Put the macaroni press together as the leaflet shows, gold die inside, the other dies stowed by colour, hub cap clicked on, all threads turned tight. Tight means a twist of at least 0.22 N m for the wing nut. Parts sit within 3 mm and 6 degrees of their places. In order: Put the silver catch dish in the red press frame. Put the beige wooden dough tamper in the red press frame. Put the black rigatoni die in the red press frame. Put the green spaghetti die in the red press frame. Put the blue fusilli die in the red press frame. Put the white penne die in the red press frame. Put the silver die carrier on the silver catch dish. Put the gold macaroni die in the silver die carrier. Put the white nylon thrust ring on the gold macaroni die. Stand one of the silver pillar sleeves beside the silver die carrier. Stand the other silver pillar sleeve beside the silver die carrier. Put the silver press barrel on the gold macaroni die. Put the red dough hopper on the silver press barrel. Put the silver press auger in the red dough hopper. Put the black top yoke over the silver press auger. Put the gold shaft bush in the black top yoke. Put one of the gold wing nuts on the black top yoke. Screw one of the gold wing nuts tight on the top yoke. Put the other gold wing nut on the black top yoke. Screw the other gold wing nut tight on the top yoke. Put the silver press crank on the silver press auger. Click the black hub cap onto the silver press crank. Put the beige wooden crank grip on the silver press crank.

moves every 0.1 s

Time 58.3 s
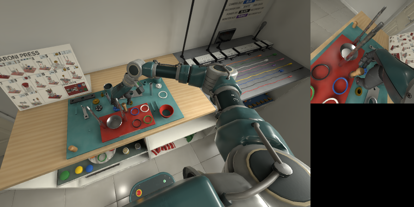C556 R457633343500600498406499466033t514523624i524571626m506571625r490540563l479539557e555577329

R499493499r500500502l500499502
R499488499r500500502l500500502
R500485499r500500502
R500486499
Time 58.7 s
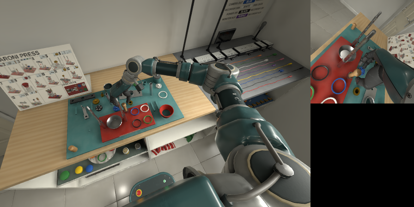C556 R457628343500600498406499466033t514523624i524571626m506571625r490540566l479539559e555575329

R500492498
R499497498
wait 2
Rt501499500i500502500
Rt500492502i498510502m499491494
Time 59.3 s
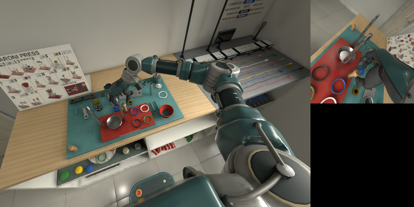C556 R457626343500600498406499466034t515522624i524572626m506570625r490540566l479539559e555575329

Rt500479501i496522501m499478478
Rt500472500i494528499m500474459
Rt501474497i495523496m499484461
Ri496513497m500495478
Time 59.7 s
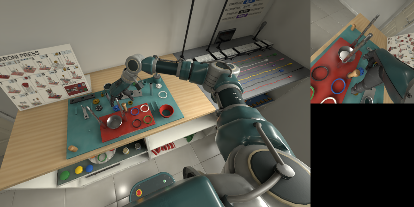C556 R456626343500600498406499466063t515495625i518601625m505543585r490540566l479539559e555575329

Ri497505498m501500490
Rm501500495
Rm501501496
hold
hold
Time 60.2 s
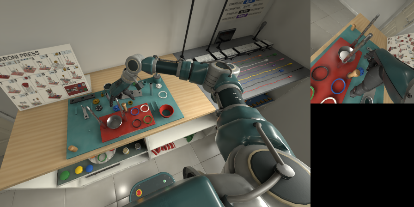C556 R456626343500600498406499466072t515488623i515606623m506544574r490540566l479539559e555575329

hold
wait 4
R500491499t500509501i500489502
R499480498t500515501i500483500
R496466497501500500500t500514499i500483495
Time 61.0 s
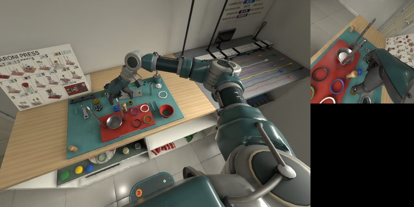C556 R456621343500600498406499466053t516500624i515591624m506544574r490540566l479539559e555573330

R493459495501501500500t500511494i500487488e496478506
R485463491501502500500t500512486i501488484e491481506
R478477488502502501500t500511485i501490489e486489505
R470499484503502502500t500510489i501490495
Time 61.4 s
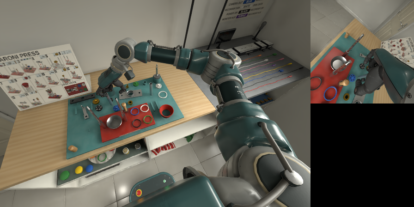C556 R451608340499600500405499468032t516514612i516576609m506544574r490540566l479539559e552566332

R465517482503503502500t501511495
R462530484503504502500t501509498i500495500
R462535490503504502500t501504499i501495500
R463538500503504502500
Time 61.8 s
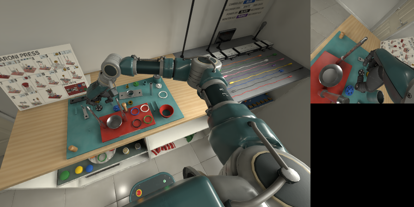C556 R433621335497600505404498473017t517524606i517568608m506544574r490540566l479539559e540571333

R464538509504504503500e468516496
R466537519504504503500t500502500i500499500
R469535526504503503500t500503500
R472535529504503502500t500503500
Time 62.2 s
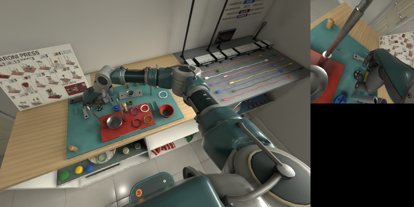C556 R420637344494599509403496478014t517526606i518566608m506544574r490540566l479539559e526578330

R476533528505504502500t500500499i500498499
R483529521504503502500t500502499i500496499m500500498r500500498l500501499
R490522512503502502500t501501500i500501500m500499500r499500500l500500501
R496513505i500502501m500500501r500500501l500500501
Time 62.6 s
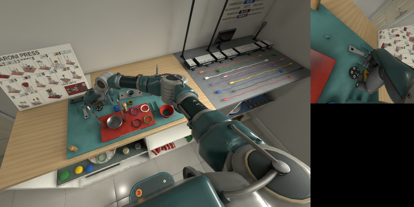C556 R413648352492599513402495482011t517528606i518565607m506543573r490540565l479539559e516585326

Rt500500501r500500501
hold
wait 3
R500499500
hold
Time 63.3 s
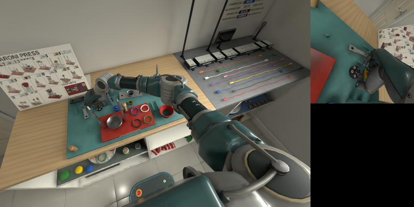C556 R413649353492599514402495482012t517528607i518566608m506544574r490540566l478539560e516585325

hold
hold
R500504498t500502499i500498499
R501509498t500504498i500496498m500500498r500500498l501500498
R501512498t500501499i500499499m500500499r500500499l501500500
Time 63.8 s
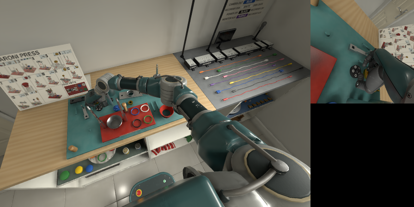C556 R414650353492599514402495482010t517529606i518565607m506544574r490540566l479539559e515587325

R500512498t500503499i500498499m500500499r500500499l500500499
R499509498t501504499i501496499m500500497r500500497l500500497
R499505499l501500497
Rt500497501i500502501m500500502r500500502l500500502
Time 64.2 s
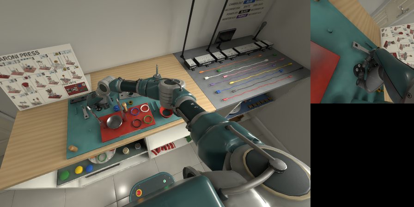C556 R414654353492599514402495482004t518533605i519561606m506544571r490540563l479539557e514589324

R500500498r500500502l500500503
Ri499499502r500500503
Rt500499501i500496501
Ri500495500
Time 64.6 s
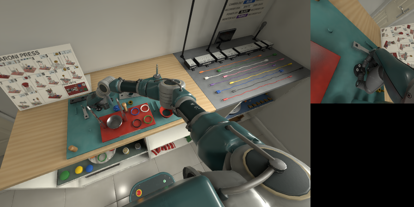C556 R413654352492599514402495482008t518529606i518562608m506544574r490540566l479539559e515589324

Ri501495500
Ri500499500
R500500499t500503499i500498499m500500499r500500499l500500499
Rt500506498i500497497m500500497r500500497l501500497
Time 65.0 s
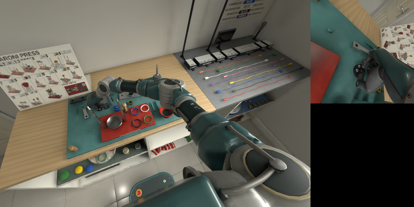C556 R414654353492599514402495482006t518530606i518559608m506544574r490540566l479539559e515589324

Rt500506498i501495497
Rm500500497r500500497l501501497
Rt501505498i501494498m500500497r500500497l501500497
Rt501506498m500500497r500500497l500500498
